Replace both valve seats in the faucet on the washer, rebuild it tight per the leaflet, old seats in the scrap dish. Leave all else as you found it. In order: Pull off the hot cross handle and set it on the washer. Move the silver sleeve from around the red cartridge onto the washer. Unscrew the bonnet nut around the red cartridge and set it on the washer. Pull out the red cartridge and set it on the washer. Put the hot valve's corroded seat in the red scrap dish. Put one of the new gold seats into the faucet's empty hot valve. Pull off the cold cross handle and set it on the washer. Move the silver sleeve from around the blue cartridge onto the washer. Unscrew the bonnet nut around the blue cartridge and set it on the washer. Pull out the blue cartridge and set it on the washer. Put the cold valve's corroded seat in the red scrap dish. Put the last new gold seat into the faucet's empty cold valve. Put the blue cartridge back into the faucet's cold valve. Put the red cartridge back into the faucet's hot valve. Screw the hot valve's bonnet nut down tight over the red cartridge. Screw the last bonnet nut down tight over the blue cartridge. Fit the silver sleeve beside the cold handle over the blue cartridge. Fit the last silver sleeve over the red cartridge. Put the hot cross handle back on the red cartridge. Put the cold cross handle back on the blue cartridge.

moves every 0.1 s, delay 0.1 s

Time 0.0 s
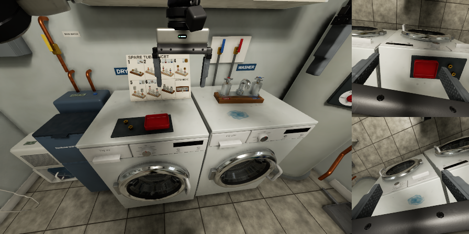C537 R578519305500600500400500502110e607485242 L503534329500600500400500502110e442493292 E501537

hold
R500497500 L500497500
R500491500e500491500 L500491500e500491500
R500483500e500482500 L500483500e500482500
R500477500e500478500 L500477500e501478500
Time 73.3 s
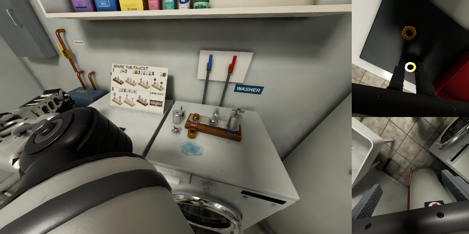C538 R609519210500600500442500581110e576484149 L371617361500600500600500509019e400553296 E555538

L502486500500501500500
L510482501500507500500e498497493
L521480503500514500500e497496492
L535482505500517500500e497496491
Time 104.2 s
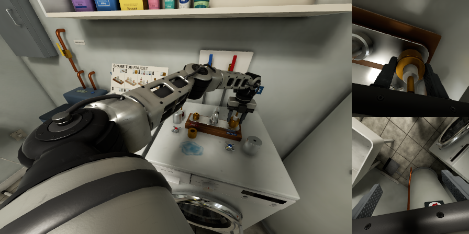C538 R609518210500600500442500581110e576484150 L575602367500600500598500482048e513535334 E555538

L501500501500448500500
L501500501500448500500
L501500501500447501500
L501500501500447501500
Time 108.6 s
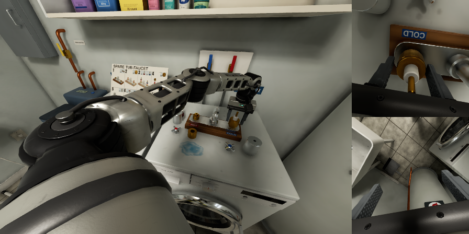C538 R609519210500600500442500581110e576484149 L576602367500600500410500544058e512538334 E555538

L500500500500500500460
L500500500500500500460
L500500500500500500460
L500500500500500500490
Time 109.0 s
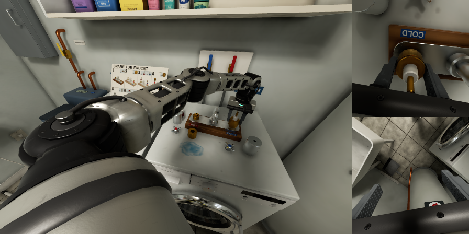C538 R609519210500600500442500581110e576484149 L575602367500600500411500545048e512538335 E555538

L501500500500498500490
L501500500500482500490
L500500500500462500500
L500500500500451500500
L501500499500448500500e502496500
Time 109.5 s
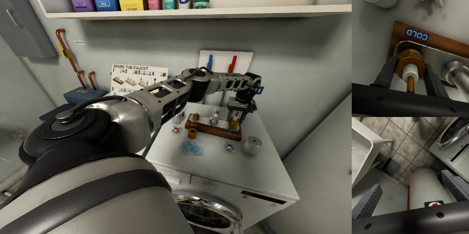C538 R609519210500600500442500581110e576484149 L576602367500600500402500518048e512538334 E555538

L501500499500448500500
L501500499500449500500
L501500500500449500500
L501500500500448500500
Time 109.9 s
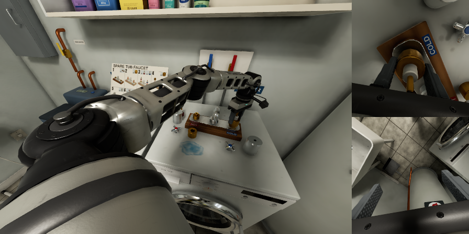C538 R609518210500600500442500581110e576484150 L575601367500600500418500443048e512536335 E555538

L501500500500448500500
L502500500500449500500
L502500500500449500500
L502500500500448500500
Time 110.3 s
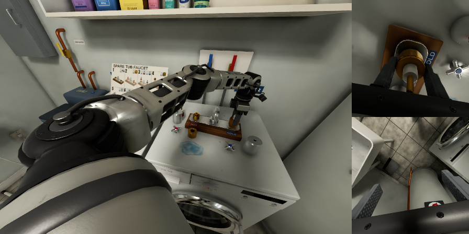C538 R609518210500600500442500581110e576484150 L575601367500600500482500402048e512536335 E555538

L502500500500448500500
L502500501500448500500
L502500501500449500500
L502500501500449500500
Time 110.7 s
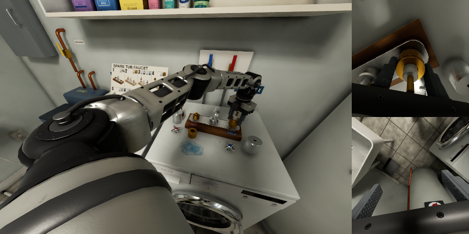C538 R609518210500600500442500581110e576484150 L575601367500600500549500413048e512535334 E555538

L502500501501448500500
L501500501501448500500
Re500499500 L501500501501448500500e502495499
L501500501501448500500
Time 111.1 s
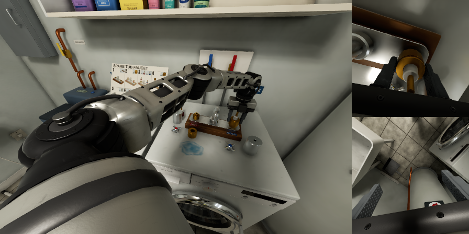C538 R609518210500600500442500581110e576484150 L575601367500600500596500472048e512535334 E555538

L501500501500449500500
L501500501500449500500
L501500501500448501500
L500500501500448501500
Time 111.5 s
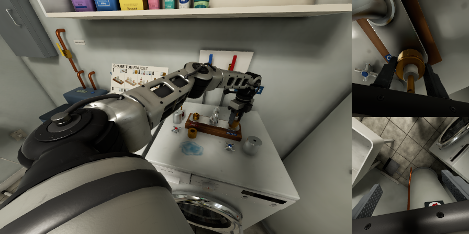C538 R609518210500600500442500581110e576484150 L576601367500600500582500557048e513534334 E555538

L500500501500448501500
L500500501500450501500
L500500501500466500500
L500500500500487500500
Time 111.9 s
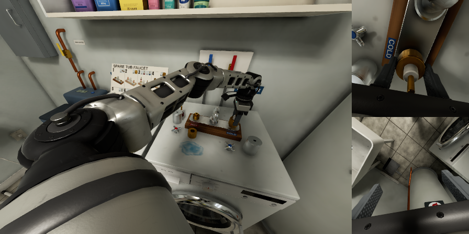C538 R609518210500600500442500581110e576484150 L576601367500600500527500596048e513533334 E555538

hold
L500500500500500500500
hold
L500500500500500500510
hold
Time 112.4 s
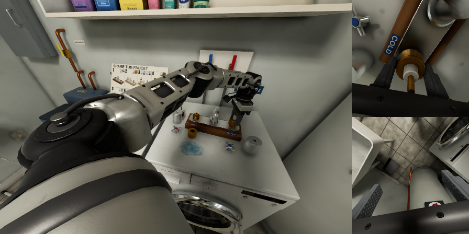C538 R609518210500600500442500581110e576484150 L576601367500600500507500600048e513533334 E555538

hold
hold
L500500500500501500500
L500500500500517500500
L500500500500538500500
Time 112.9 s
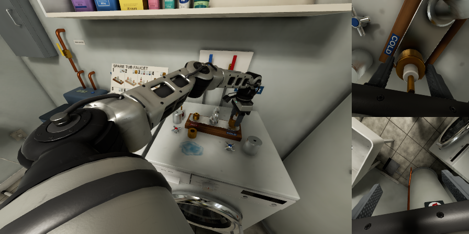C538 R609518210500600500442500581110e576484150 L576601367500600500507500600058e513533334 E555538

L500500500500549500500
L500500501500552500500
L500500501500552500500
L500501500500551500500
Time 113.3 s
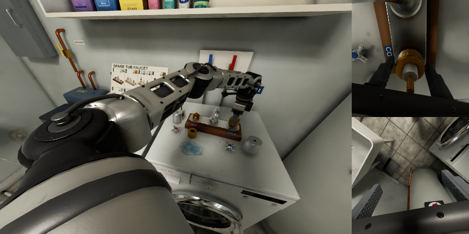C538 R609518210500600500442500581110e576484150 L576601367500600500568500573058e513534334 E555538

L500501499500551500500
L500500500500552500500
L500500500500552500500
L500500500500551500500
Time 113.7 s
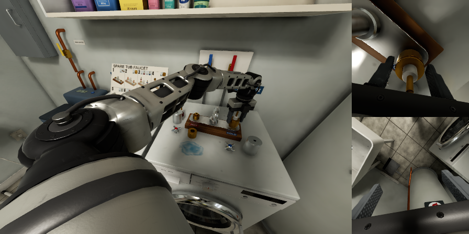C538 R609518210500600500442500581110e576484150 L576601367500600500600500504058e513535334 E555538

L500500500500551500500
L500500500500551500500
L500500500500552500500
L500500500500552500500
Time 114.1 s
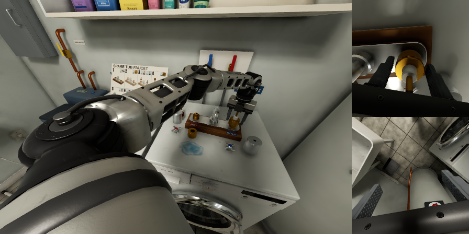C538 R609518210500600500442500581110e576484150 L576601367500600500574500432058e513536334 E555538

L500500500500551500500
L500500500499551500500
L500500501499552500500e501497499
L500500500500552499500
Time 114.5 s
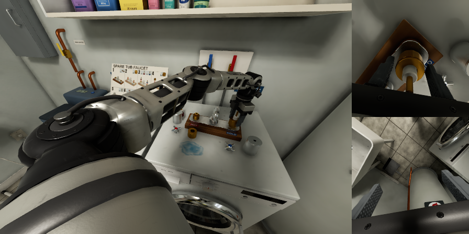C538 R609518210500600500442500581110e576484150 L576601367500600500504500400058e513536334 E555538

L500500500500551499500
L500500500500551500500
L500500500500552500500
L500500500500552500500
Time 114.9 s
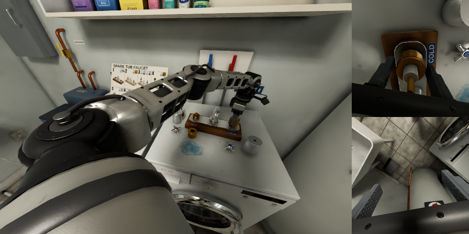C538 R609518210500600500442500581110e576484150 L576601367500600500432500427058e512536334 E555538

L500500500500551500500
L500500500500551500500
L500500500500551500500
L500500500500550500500
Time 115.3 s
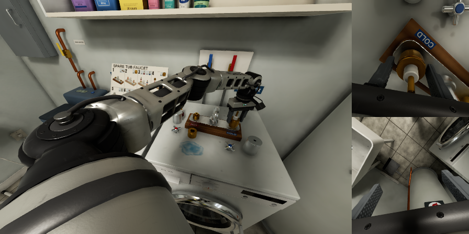C538 R609518210500600500442500581110e576484150 L576601367500600500400500496058e512536334 E555538

L500500500500534500500
L500500500500513500500
hold
L500500500500500500460
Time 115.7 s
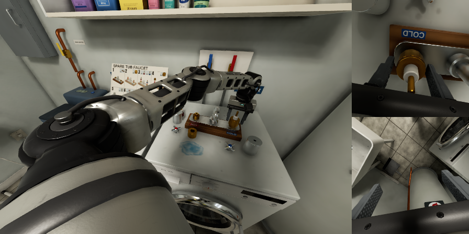C538 R609518210500600500442500581110e576484150 L576601367500600500410500544058e512537334 E555538

L500500500500500500460
L501500500500500500490
L501500500500500500490
L501500500500499500490
L501500500500482500500
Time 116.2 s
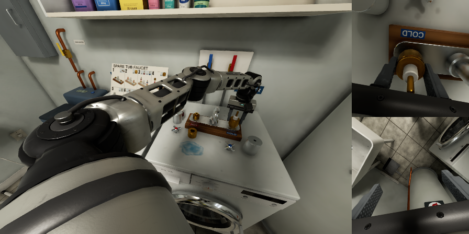C538 R609518210500600500442500581110e576484150 L576601367500600500411500545048e512537334 E555538

L501500500500461500500
L501500500500451500500
L501500500500448500500
L501500500500447500500
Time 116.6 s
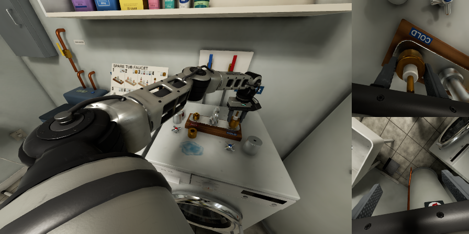C538 R609518210500600500442500581110e576484150 L576601367500600500400500509048e512537334 E555538

L501500500500448500500
L501499500500448500500
L501499500500447500500
L501499500500447500500
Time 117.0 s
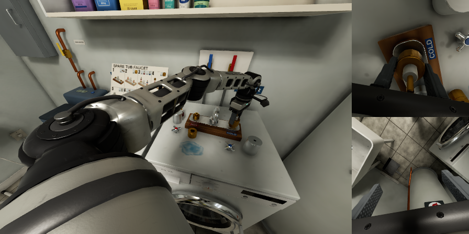C538 R609518210500600500442500581110e576484150 L575601367500600500430500429048e512536335 E555538

L501499500500448500500
Re500499500 L502499500500448500500e503496498
L502499500500447500500
L502499500500447500500
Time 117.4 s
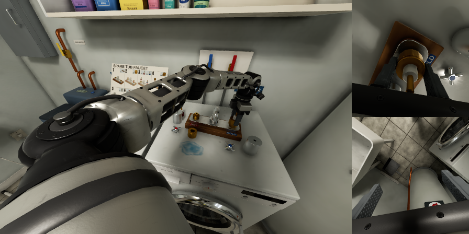C538 R609518210500600500442500581110e576484150 L575601367500600500501500400048e512536335 E555538

L501499501500448500500
L501499501500448500500
L501499501500448500500
L501499501500447500500
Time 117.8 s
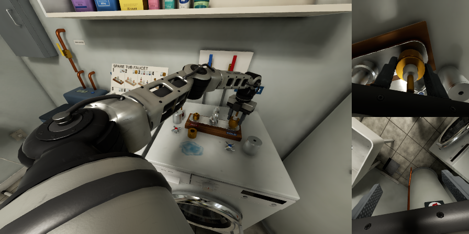C538 R609518210500600500442500581110e576484150 L575601367500600500571500430048e512535335 E555538

L501499501500447500500
L501499501500448500500
L501499501500448500500
L501499501500447500500
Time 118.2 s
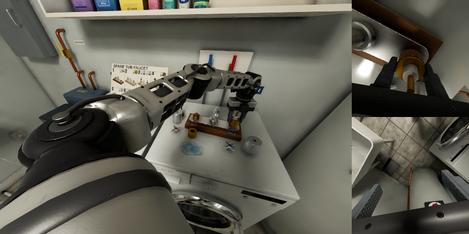C538 R609518210500600500442500581110e576484150 L575601367500600500600500501048e512535334 E555538

L501499501500447501500
L501499501500447501500
Re500500500 L500499501500447501500e502495498
L500498501500448501500
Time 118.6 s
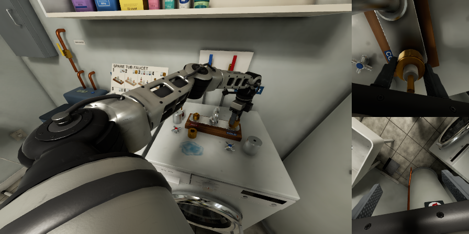C538 R609518210500600500442500581110e576484150 L576601367500600500570500572048e513535334 E555538

L500498500500450500500
L500497500501466500500
L500495500500486500500
hold
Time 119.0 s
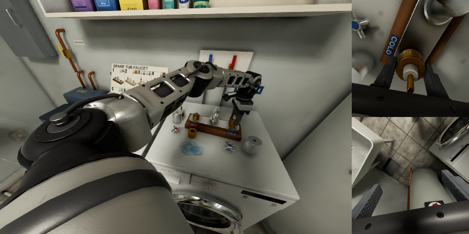C538 R609518210500600500442500581110e576484149 L576600367500600500509500600048e513533334 E555538

hold
L500499500
hold
L500499500
L500494500
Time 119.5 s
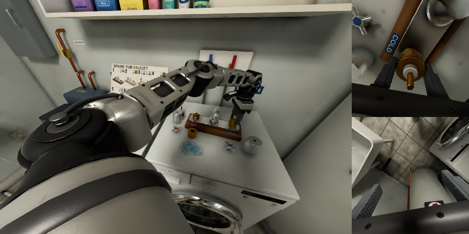C538 R609518210500600500442500581110e576484149 L576599367500600500506500600048e513532334 E555538

L500487500
L500478500
L500471500
L500465499
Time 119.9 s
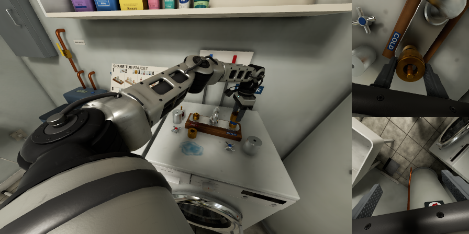C538 R609518210500600500442500581110e576484149 L576592367500600500506500600048e512530334 E555538

L500462499500501500500
L498472488500506500500
L496486474500513500500
L494500465500517500500
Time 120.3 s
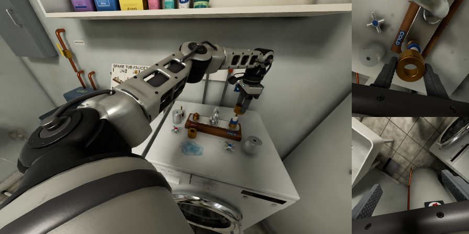C538 R609518210500600500442500581110e576484149 L575580365500600500510500599048e510522334 E555538

L494510461500517500500
L494517460500517501500
L494519462500517501500
L494521463499517500500
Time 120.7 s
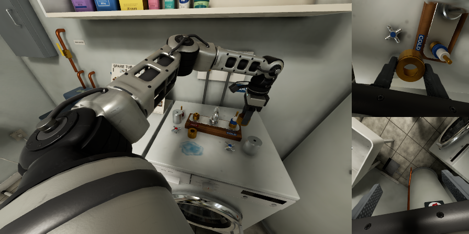C538 R609518210500600500442500581110e576484149 L573584347500600501539499592048e502518338 E555538

L494523463499518500500
L495525464499518500500
L495526466500517500500e504504499
L495529469500517500500
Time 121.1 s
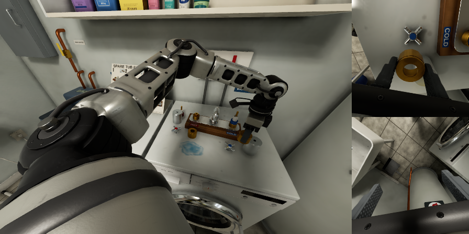C538 R609518210500600500442500581110e576484149 L571593332500600500559500580048e501520339 E555538

L496531471500517500500
L497530479499517500500
L498526487499517500500
L499522494500511500500
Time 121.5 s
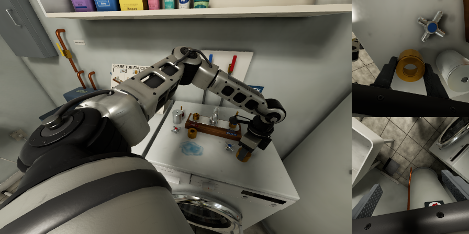C538 R609518210500600500442500581110e576484149 L569607320500600500578500562048e504525338 E555538

L500519498
L500514500500501500500
L500509501
hold
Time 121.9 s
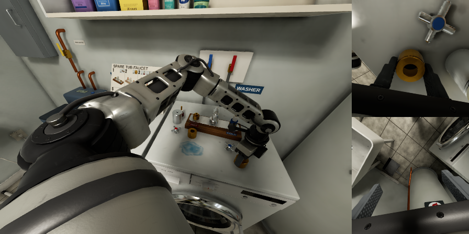C538 R609518210500600500442500581110e576484149 L568616319499600500585501553048e506530338 E555538

L500501500
hold
hold
L500501500500500500513
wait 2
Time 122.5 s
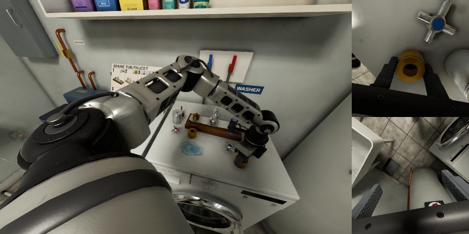C538 R609518210500600500442500581110e576484149 L569616319500600500584500553048e506530338 E555538

hold
L500496499
L500487500
L500477502
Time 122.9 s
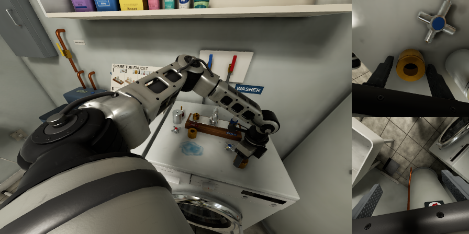C538 R609518210500600500442500581110e576484149 L569615319500600500585500553061e506530338 E555538

L501469508500502500500
L502466517500505500500
L505467530500506500500
L506471541500505500477
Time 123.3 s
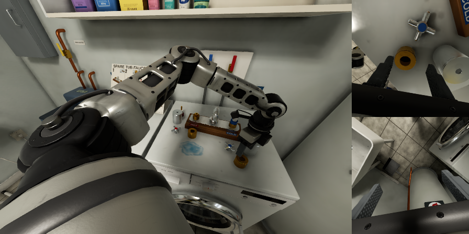C538 R609518210500600500442500581110e576484149 L569604323500600500586500550061e503524339 E555538

L507477547500505500500
L508482549500505500500
L508485550500505500500
L508486550500505500500
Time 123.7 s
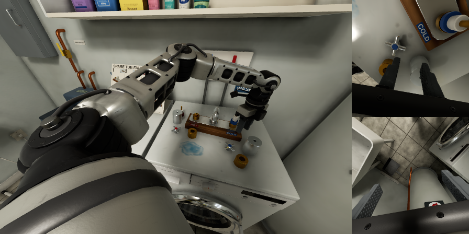C538 R609518210500600500442500581110e576484149 L573592345500600500590500543038e501523340 E555538

L508486549501505500500
L507486543501505500500
L504485528501506500500
L502488515501505500500
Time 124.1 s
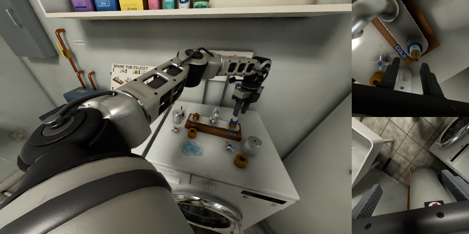C538 R609518210500600500442500581110e576484149 L575586365500600499593500536038e509526336 E555538

L501493506
L501499501
hold
L500501500500500500500
L500506500
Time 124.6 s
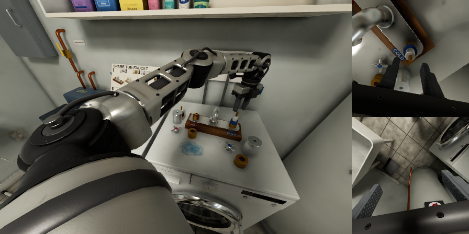C538 R609518210500600500442500581110e576484149 L576583367500600500595500532038e512526334 E555538

L500521501
L500531501
L500528500
L501519500
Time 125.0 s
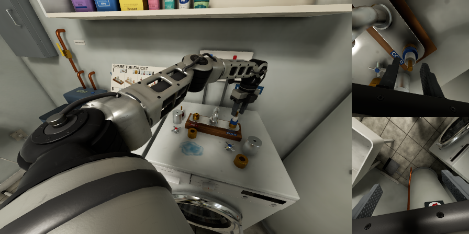C538 R609518210500600500442500581110e576484149 L576591367500600500595500532038e512530334 E555538

L500512500
L500508500
hold
hold
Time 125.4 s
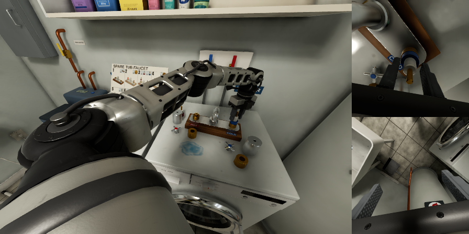C538 R609518210500600500442500581110e576484149 L576597367500600500595500532038e512533334 E555538

L500500500500500500462
L500500500
hold
hold
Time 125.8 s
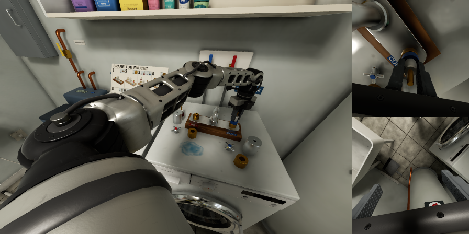C538 R609518210500600500442500581110e576484149 L576598368500600500595500532021e513533334 E555538

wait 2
L500491500
L499483498
L494483489500503500500
L486491478500505500500e472482516
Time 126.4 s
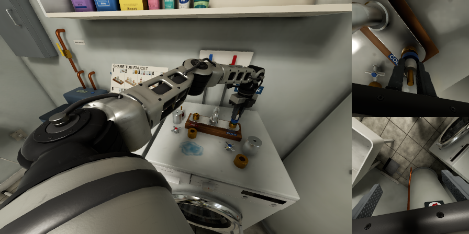C538 R609518210500600500442500581110e576484149 L576594367500600500595500532021e512531335 E555538

L479499469500506500500e466482517
L476505463499507500500
L475509460499507500500
L475511460499506500500
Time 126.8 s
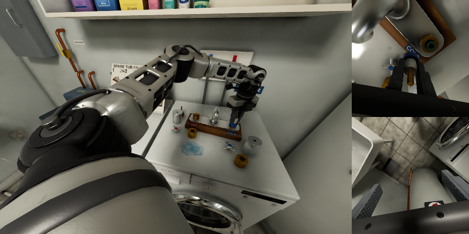C538 R609518210500600500442500581110e576484150 L568592355500600501597500523021e498524341 E555538

L476514461500506501500
L476516461500507501500
L477519462499507500500
L479521465499506500500
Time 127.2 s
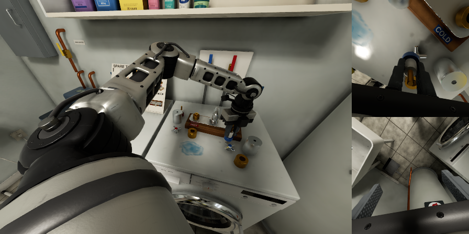C538 R609518210500600500442500581110e576484150 L557598337500600501599500514021e488523345 E555538

L483523473500506501500
L489523482500506500500
L495522491499504500500
L498518498e506505499
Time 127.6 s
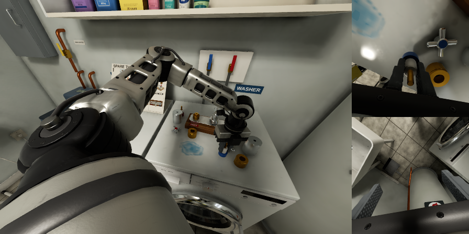C538 R609518210500600500442500581110e576484150 L550608325500600500600500504021e486526346 E555538

L500513500
L501508500
hold
hold
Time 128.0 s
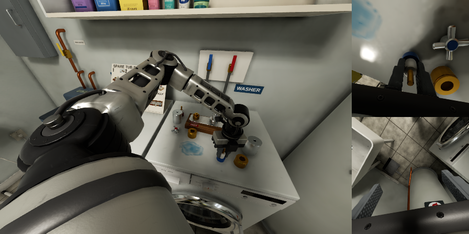C538 R609518210500600500442500581110e576484149 L549614324500600500600500503021e488528345 E555538

hold
hold
L499501500500500500515
hold
hold
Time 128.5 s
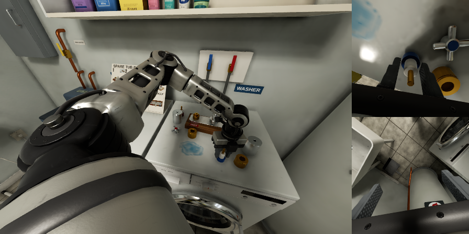C538 R609518210500600500442500581110e576484149 L549615324500600500600500503036e488528346 E555538

hold
L501494500
L501485500
L502477504
L506472510
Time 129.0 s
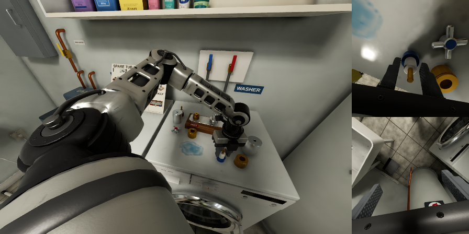C538 R609518210500600500442500581110e576484149 L549612324500600500600500503036e487527346 E555538

L512473521
L520477532
L524482538
L526487540
